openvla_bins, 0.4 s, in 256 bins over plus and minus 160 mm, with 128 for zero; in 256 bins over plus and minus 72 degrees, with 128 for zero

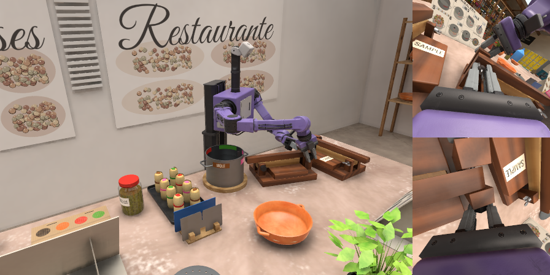R 546 106 1431, 40 83 40, 89 -45 4, 27. L 522 63 1541, 20 35 -91, -91 -27 -31, 17. Base. Camera 752, -3 -93 -37

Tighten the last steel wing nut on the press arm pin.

128 128 128 128 128 128 0 128 128 128 144 156 55 0 128 128 128
